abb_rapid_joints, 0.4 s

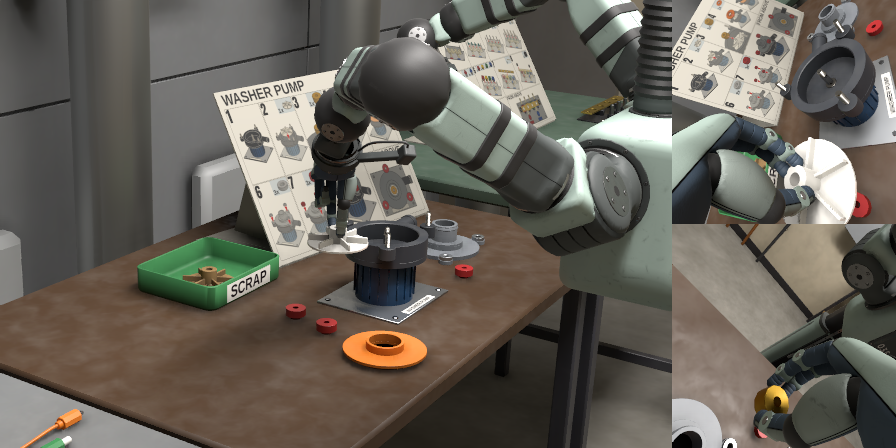R joints 143 5 -8 86 -41 -94 -144, 426 -246 178, -1 -1 -100, -100 8 1, 20, tips 12 23 104, 20 55 105, 5 56 105, -9 36 46. L joints 152 53 41 128 37 -16 -62, 421 163 159, -2 0 -100, -64 77 1, 16, tips 13 -23 104, 20 -51 105, 6 -53 105, -8 -35 47. Torso joints 658. Base. Camera -331 1405 643, 49 -81 -32, -85 -53 3
T_ROB_R: MoveAbsJ [142.5,5.0,-8.3,86.0,-40.7,-94.3,-143.7], vmax, fine, tool0;
T_ROB_R: g_MoveTo 19.6;
T_ROB_R: Set_thumb [12.4,23.4,104.1];
T_ROB_R: Set_index [19.9,54.8,104.9];
T_ROB_R: Set_middle [5.0,56.4,105.3];
T_ROB_R: Set_ring [-9.0,36.5,46.4];
T_ROB_L: MoveAbsJ [151.6,53.1,40.9,128.0,36.9,-15.6,-61.8], vmax, fine, tool0;
T_ROB_L: g_MoveTo 15.9;
T_ROB_L: Set_thumb [12.8,-23.4,104.3];
T_ROB_L: Set_index [20.2,-50.8,105.4];
T_ROB_L: Set_middle [5.8,-52.8,104.9];
T_ROB_L: Set_ring [-8.2,-34.8,47.5];
Set_torso [657.7];
Set_base [0.0,0.0,0.0];

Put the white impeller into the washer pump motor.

T_ROB_R: MoveAbsJ [142.5,4.9,-8.4,86.0,-40.8,-94.3,-143.7], vmax, fine, tool0;
T_ROB_R: g_MoveTo 4.6;
T_ROB_R: Set_thumb [12.7,35.6,100.9];
T_ROB_R: Set_index [19.2,50.6,103.8];
T_ROB_R: Set_middle [4.9,48.7,102.5];
T_ROB_R: Set_ring [-8.9,36.5,46.3];
T_ROB_L: MoveAbsJ [145.0,36.5,49.8,122.8,29.1,-16.1,-53.7], vmax, fine, tool0;
T_ROB_L: g_MoveTo 1.2;
T_ROB_L: Set_thumb [14.8,-37.4,100.3];
T_ROB_L: Set_index [19.3,-44.0,103.0];
T_ROB_L: Set_middle [5.3,-46.9,102.6];
T_ROB_L: Set_ring [-8.2,-35.4,46.8];
Set_base [-0.1,0.1,0.0];
